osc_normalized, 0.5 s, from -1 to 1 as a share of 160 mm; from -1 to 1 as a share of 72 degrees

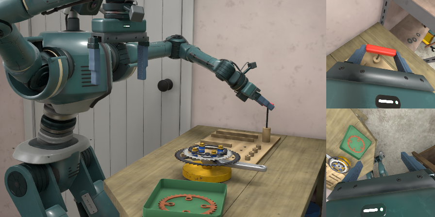R 436 -400 1206, 0 1 -100, -39 -92 0, 110. L 551 478 1008, 65 45 -61, 57 -82 0, 79. Base. Camera 945 -1261 1339, -42 89 -20, 90 43 1

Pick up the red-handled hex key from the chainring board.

[0.000, 0.000, 0.000, 0.000, 0.000, 0.000, -1.00, 0.001, 0.001, -0.156, 0.000, 0.000, 0.000, -0.26, 0.000, 0.000, 0.000]
